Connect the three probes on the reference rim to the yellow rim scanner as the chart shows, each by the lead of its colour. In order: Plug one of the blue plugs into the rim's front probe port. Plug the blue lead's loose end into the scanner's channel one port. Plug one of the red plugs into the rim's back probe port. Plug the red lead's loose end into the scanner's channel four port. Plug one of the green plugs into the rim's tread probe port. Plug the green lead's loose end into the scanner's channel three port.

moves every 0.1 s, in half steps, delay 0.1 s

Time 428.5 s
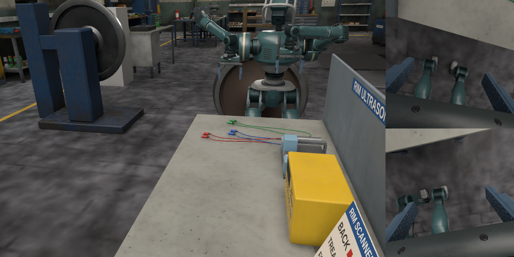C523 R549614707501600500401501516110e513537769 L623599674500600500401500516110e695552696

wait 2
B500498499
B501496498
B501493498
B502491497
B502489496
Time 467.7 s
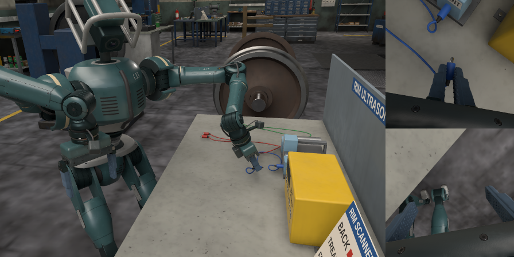C523 R433614423501600501430501429110e361537430 L554648501546588508516501401013e540575568

L512504440498538499500
L514506437499536502500
L517510434499530502500e494500460
L521512436500522500500
L519510451500512500500
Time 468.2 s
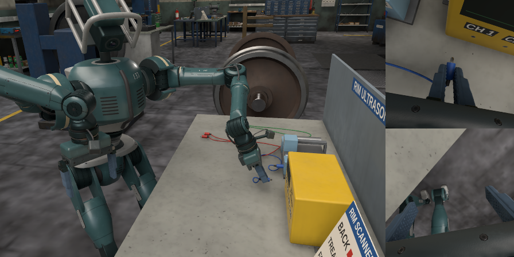C523 R433614423501600501430501429110e361537430 L559650484546588493484500401013e539576560

L518508471498506499500
L515504485498502499500
L507504495
hold
L500500500
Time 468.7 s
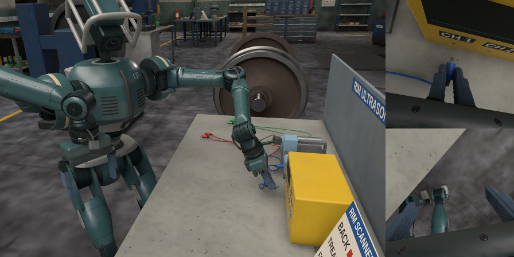C523 R433614423501600501430501429110e361537430 L562652478546588491480500402013e538577554

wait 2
L509500500
L515498501501500503500
L515498501
L514500499
L514500499
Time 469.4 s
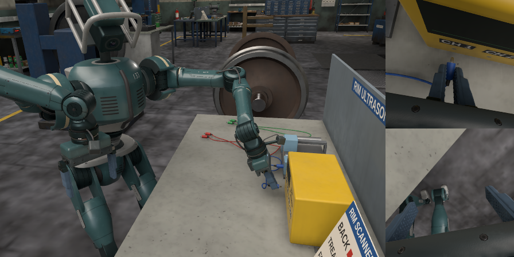C523 R433614423501600501430501429110e361537430 L565651478545589491480500402013e538577554

L513500498
L513500498
L513500498501502498500
L513500498499502497500
L517500498
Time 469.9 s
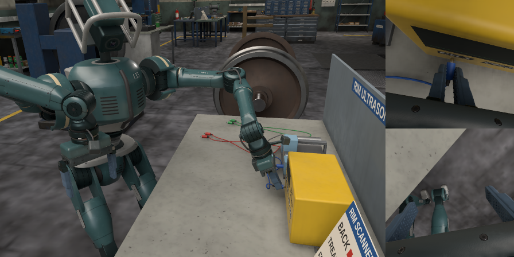C523 R433614423501600501430501429110e361537430 L568651478545589491480501402013e537578553

L521498500499498497500
L523498499
L528498499498500495500
L530498498498500492500
hold
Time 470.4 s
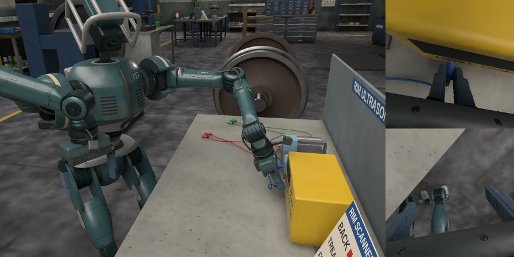C523 R432614423501600501430501429110e361537430 L570651477545589491479500402013e537578553

L525496500
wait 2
L518498501497498496500
L509498500499498497500
L504498500
L500500500500500500500
